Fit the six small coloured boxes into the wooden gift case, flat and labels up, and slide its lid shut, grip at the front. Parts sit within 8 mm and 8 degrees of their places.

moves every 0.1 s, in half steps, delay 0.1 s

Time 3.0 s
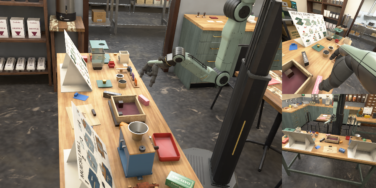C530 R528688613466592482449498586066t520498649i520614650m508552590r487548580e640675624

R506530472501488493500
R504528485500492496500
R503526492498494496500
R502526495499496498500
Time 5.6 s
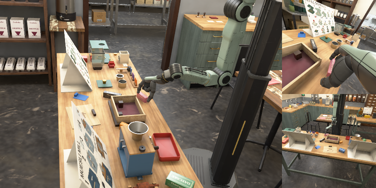C530 R527710604470594482441497581053t520511649i521613649m508552590r487548580e643675625

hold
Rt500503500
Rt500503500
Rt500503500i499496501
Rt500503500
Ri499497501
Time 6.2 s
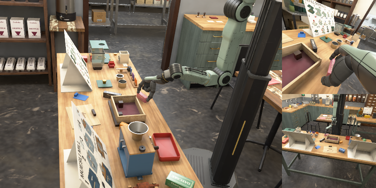C530 R527710604470594482441497581047t520516649i521613650m508552590r487548580e643675625

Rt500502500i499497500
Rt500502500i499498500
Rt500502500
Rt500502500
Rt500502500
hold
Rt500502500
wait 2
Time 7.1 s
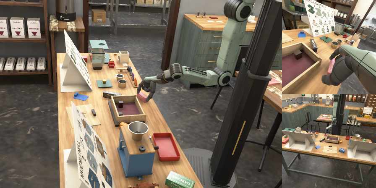C530 R528710604470594482441497581043t520521649i521614649m508552590r487548580e643675626

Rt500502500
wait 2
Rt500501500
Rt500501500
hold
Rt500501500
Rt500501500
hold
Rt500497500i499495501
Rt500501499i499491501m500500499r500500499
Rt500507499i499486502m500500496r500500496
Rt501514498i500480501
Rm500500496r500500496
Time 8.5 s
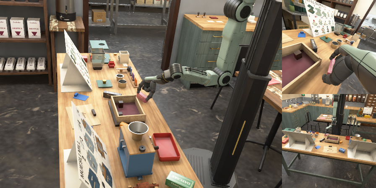C530 R527710604470594482441497581039t520525648i521613650m508553589r487549579e643675626

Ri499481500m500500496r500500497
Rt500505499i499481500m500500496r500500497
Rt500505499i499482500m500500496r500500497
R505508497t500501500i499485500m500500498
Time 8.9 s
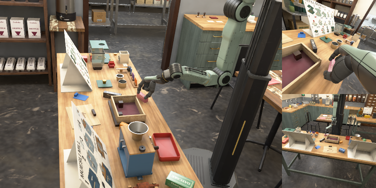C530 R527710604470594482441497581023t521537647i522606650m508553583r487549574e643675625

R505490497t499485503i498495501m500500502r500500502
R502474508t499466503i498510500m500500507r500500506
R497464530496496497500t499464502i498520500m500500507r500500507
R500470545499494498500t500473500m500500506r500500505
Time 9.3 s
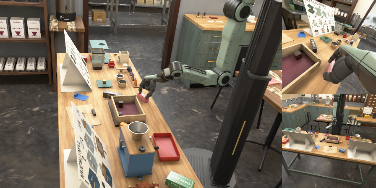C530 R528707605472594481441499581032t520525649i520599651m508552584r487548575e643675625

R502480544500496500500t500487499i500506499
R501488533500498500500m500500501
R499496516500498500500
hold
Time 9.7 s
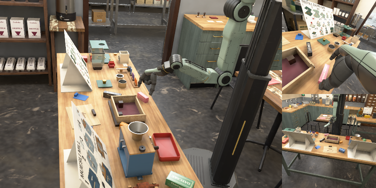C530 R528702613473594479438500579065t519499649i519614650m508552590r487548580e645675625

hold
R502500499
hold
R500502500
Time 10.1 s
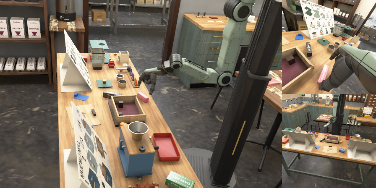C530 R528702614473594479438500578066t520499649i519614650m508552590r487548580e645675625

R499514494
R498528487
R498532487
R496530491500498500500t500502500i500499500
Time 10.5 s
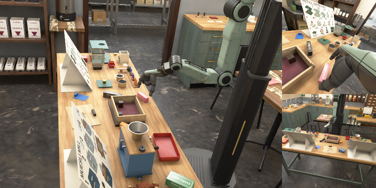C530 R528705612473594479438500578066t520498649i519614650m508552590r487548580e645675625

R496528497t500505500i500495500
R500528500t500505500
R502518499t500505500i500495500
R500506500t500505500i500495500
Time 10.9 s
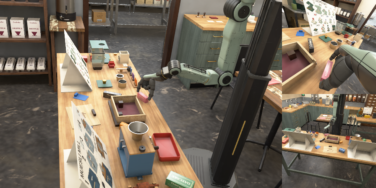C530 R527711611474594479437500578060t520502649i520610650m508552590r487548580e646675626

Rt500505500i500495500
Rt500505500i500495500
Rt499500500i500499500
Rt500505500i500494500m500500499r500500499
R500496500t501511500i501489500m500500496r500500497
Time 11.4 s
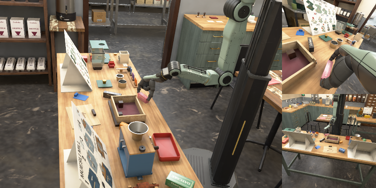C530 R527712611474594479437500578053t520507649i519606650m508552590r487548580e646675626

R500478500t501517500i501484500r500500496
R499454498m500500496
R499438494498494501500t500517499i501483499m500500496r500500497
R496434488496486502500m500500496r500500497
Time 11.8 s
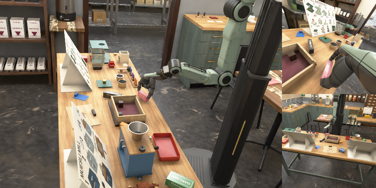C530 R527707611473594479437500578051t520508649i519604650m508552586r487548576e645675625

R496446487496484504500m500500496r500500497
R494464483496484504500m500500496r500501497
R493474477497482504500m500500496r500501497
R489476470497480504500
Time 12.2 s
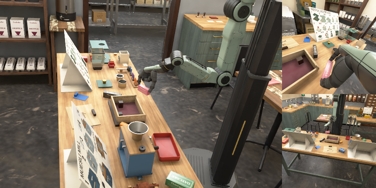C530 R526695608474593473429500570051t519508649i519603650m508553581r487549572e644675625

R484476454495474503500t502517500m500501497r500501497
R479474441493466504500
R478476433493462504500
R476478429495462503500t501518499m500501499r500502498
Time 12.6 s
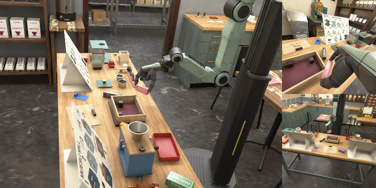C530 R523690598478591466416500555051t520508649i519603650m508553577r487550569e640675624

R474482426496462502500
R475484423498462501500
R475486423500462500500
R473490424500462500500
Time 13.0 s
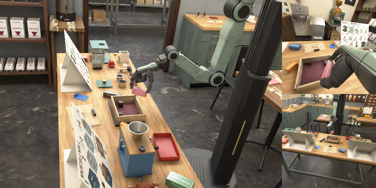C530 R518686581488590459404500529052t520508649i519604650m508554576r486552567e629674621

R473494424502462499500
R476498425504462500500
R478504433504466500500
R481510445504470500500
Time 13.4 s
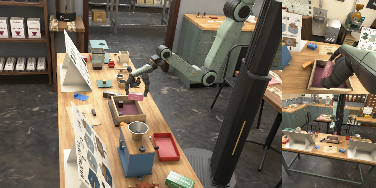C530 R514685567499591459400500504052t520508649i519604650m508554576r486552567e616672616

R488514459504476500500
R492516470505482502500
R494524479505484502500
R494532483504484500500
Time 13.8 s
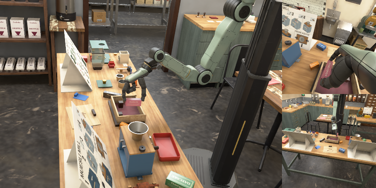C530 R510687556507593464402500482052t520508649i519604650m508554576r486552567e609670613

R495534489503490501500
R498532496501496502500t500517499i502483500
R502522499
R503510501
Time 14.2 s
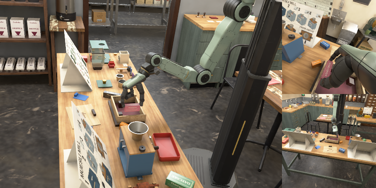C530 R509695552510594468404500473052t520508649i519604650m508554576r486552567e608670612

R500502500
hold
hold
hold
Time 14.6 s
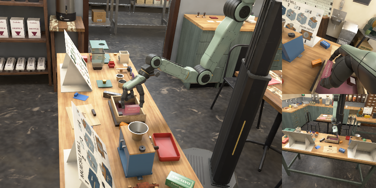C530 R509696552509594467404500473051t519509649i520604650m508554576r486552567e609670612

R501504502
R502508504
R502508504
R501508502502502499500
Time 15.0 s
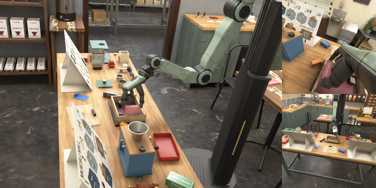C530 R509697553509594467404500473051t519509649i520604650m508554576r486552567e609670613

R501510502
R501510502
R501514502
R500516500
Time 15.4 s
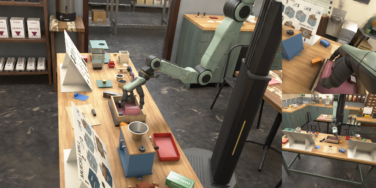C530 R510699553509594468403501474051t519509649i520604650m508554576r486552567e610670613

R500518500
R500516500
R500518500
R499520498
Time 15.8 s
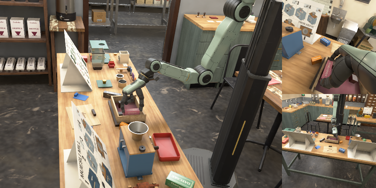C530 R510703553509594468403501474051t519509649i520604650m508554576r486552567e610670613

R498524496
R498526496
R501528497
R501526497t501512500i501487500
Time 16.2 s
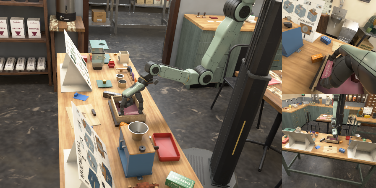C530 R509708553510594468403501474051t519509649i520604650m508554576r486552567e611671613

R500518500t500504500i500496500
Rt500501500i500501500
Rt499500500
R500508500i500501500
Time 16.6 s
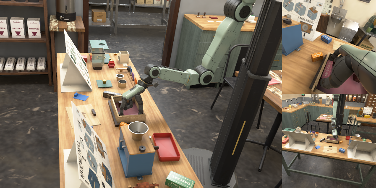C530 R509711552509594468403500474053t520507649i520605650m508554576r486552567e611671613

Rt500499500i500501500
Rt500497500i500503500
Rt500495500i500505500m500499504r500498504
Rt500496500m500498508r500497507
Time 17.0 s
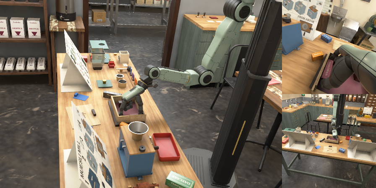C530 R509712552509594468403501474056t519506649i520607650m508554576r486552567e612671613

Rt500498500i500501500m500498509r500497509
R503498501498500505500m500499509r500498508
R505494502496500513500m500500506
R506490504495500521500r500500503
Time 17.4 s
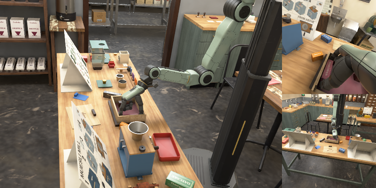C530 R509712552509594468403500474060t519502649i520610650m508552584r487549575e612671614

R506488504494500528500
R508490503493500530500m500500501r500500501
R508492503492500529500r500500501
R502492504492500524500
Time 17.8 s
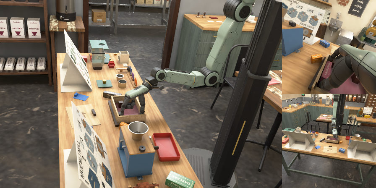C530 R510710553490593463406480474060t519502649i520610650m508552589r487548579e622673617

R494496501495502516500
R485498496496502509500
R476500492
R470500493
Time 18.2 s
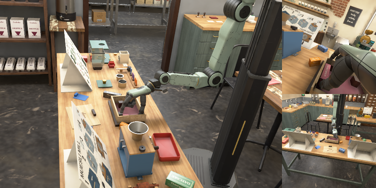C530 R508708553478589460409466476060t519502649i520610650m508552589r487548580e627674619

R470500495
R480500496
R489498496
R499498498
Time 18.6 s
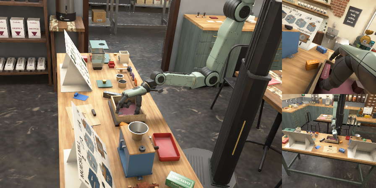C530 R503708551478589459409466476060t519502649i520610650m508552589r487548580e621673617

Rt500501500
R503500501
hold
hold
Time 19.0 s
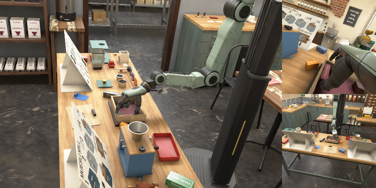C530 R503708551478589459409466476060t519502649i520610650m508552589r487548580e621673617

R500496500
R503478501
R504456500t500502500i499497500
R504448496503506496500t500505500i499494500
R502450490505514493500t500505500i500494500
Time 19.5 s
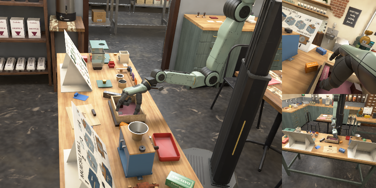C530 R503703551478589459409466476059t519503649i520609650m508552589r487548580e622673617

R501460484506522490500t500505500i500495500
R499472480506524490500t500505500i500496500
R497478477506526490500t500505500i500497500
R498482474507526487500t500504500i500495500r500500499
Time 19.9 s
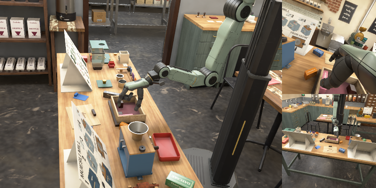C530 R503695549478591466405473489050t520509649i519602650m508552589r487548580e619672613

R498484470509528487500t500501500i500499500r500500501
R498488465511530486500t500501500r500500501
R497492463513530485500r500500501
R497496463513528485500
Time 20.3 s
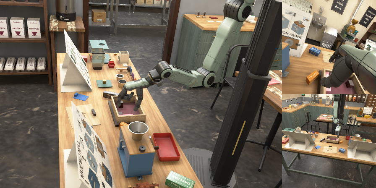C530 R503691543481595476402482509045t520512649i519600650m508552589r487548580e612669605

R498500465514528484500r500500499
R498504470514528484500
R496508473514524484500
R496514478513522485500
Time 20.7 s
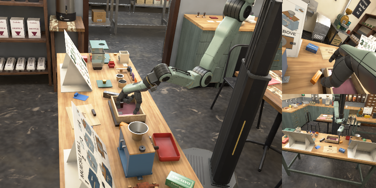C530 R503692536488599489405492529045t520512649i519600650m508552589r487548580e602663592

R496516484513520485500
R499518489511516486500
R500522496507510492500
R502524499503506496500
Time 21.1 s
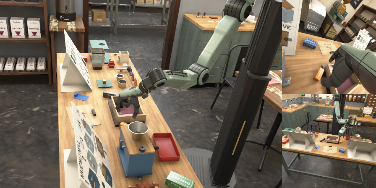C530 R503695532498600499410499543045t520512649i519600650m508552589r487548580e594655582

R500514500
R500504500
hold
hold
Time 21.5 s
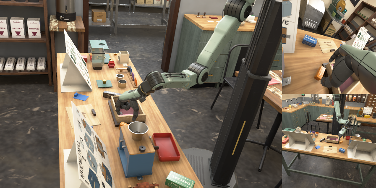C530 R503699532500600500411500545045t520512649i519600650m508552589r487548580e594654581

R500516500
R500534500
R500540500
R499536498
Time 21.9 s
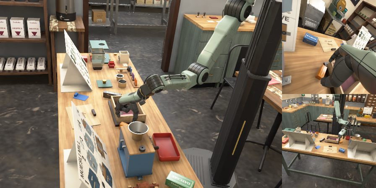C530 R503704532500600500411500545045t520512649i519600650m508552589r487548580e594654581

R499530498
R500524500t500502500i500498500
R501522502t500505500i500495500
R501522502t500505500
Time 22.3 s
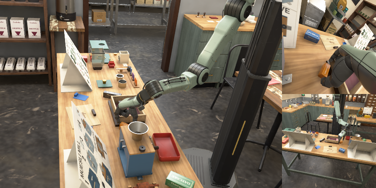C530 R503710532500600500411500545044t520513649i519599650m508552589r487548580e594654581

R500514500t500505500i500495500
Rt500504500i500495500
Rt500504500i500495500
Rt500504500i500495500
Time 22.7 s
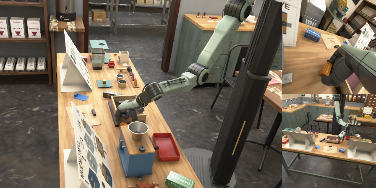C530 R503713532500600500411500545035t520519649i519593650m508552589r487548580e594654581

Rt500504500i500495500
Rt500499500i500499500
Rt500505499i501494499m500500499r500500499
Rt501511498i502488498m500500496r500500496
R500496500t501516498i502485498
R500474500m500500496r500500496
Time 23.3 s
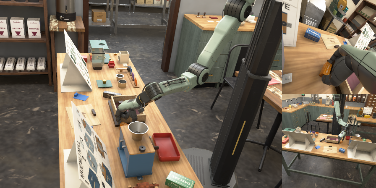C530 R503713532500600500411500545031t520521648i520590650m508552588r487548578e594654581

R499450503t501516498i501485498m500500496r500500497
R499434507498494501500m500500496r500500497
R500430513496488502500m500500496r500501497
R501446520496488500500m500500496r500501497
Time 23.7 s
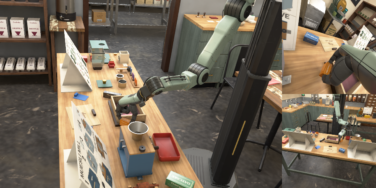C530 R503703532499600499410500543030t520522649i519589650m508552583r487548574e595655582

R499466525496488500500
R496476529496488502500m500500497r500501497
R496480538496486502500
R496478558496480500500m500501498r500501497
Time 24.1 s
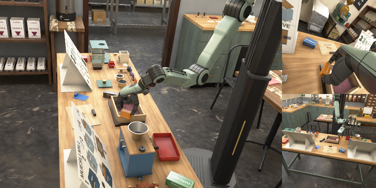C530 R502694537498600496406500535030t520522649i519589650m508552579r487550570e597659587

R490476583496474500500
R488478600496470500500
R488482605498468501500
R487488607500466500500
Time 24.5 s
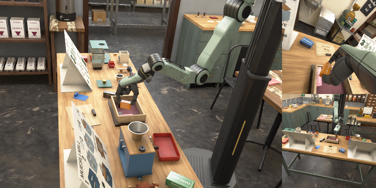C530 R500689554499600493401500516030t520522649i519589650m508553577r487551568e599664599

R486490606503466501500
R487498603504468500500
R488506596506470499500
R491512576507476501500
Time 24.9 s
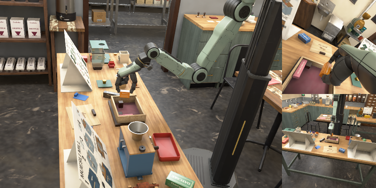C530 R498687577500600494400500491030t520522649i519589650m508553577r487551567e601667612

R495516552507482501500
R496522531505486502500
R498524519504490500500
R499528512503496501500
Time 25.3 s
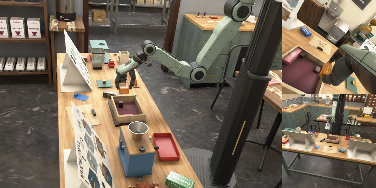C530 R496691590500600499403500475030t520522649i519589650m508553577r487551567e601668617

R500528504501498502500
R501522502
hold
R500502500
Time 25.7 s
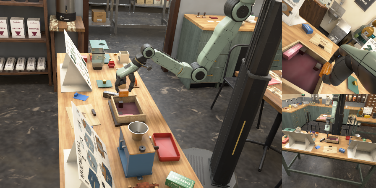C530 R496696592500600500404500473030t520522649i519589650m508553577r487551567e603668618

hold
hold
hold
R499504498501500497500
R498508496
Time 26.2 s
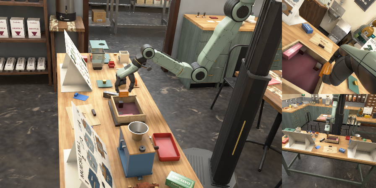C530 R496697592500600500404500473030t520522649i519589650m508553577r487551567e603668618

R498514496
R500518500
R501518502
R499516503
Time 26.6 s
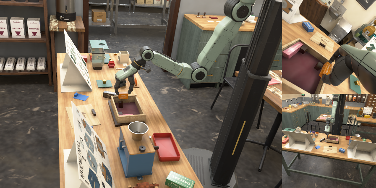C530 R496700591501600501404501473030t520522649i519589650m508553577r487551567e603668618

R499518503
R501522502
R500526500
R500528500
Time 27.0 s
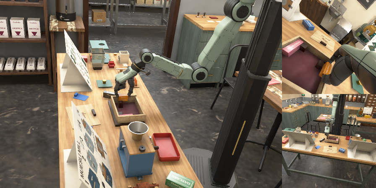C530 R495705592501600501404501473030t520522649i519589650m508553577r487551567e604669618

R502528499
R502526499t500511498i502488498m500501499r500501500
R500518500t500504500i501496500m500500499
Rt500499500i500501500m500499500r500499500
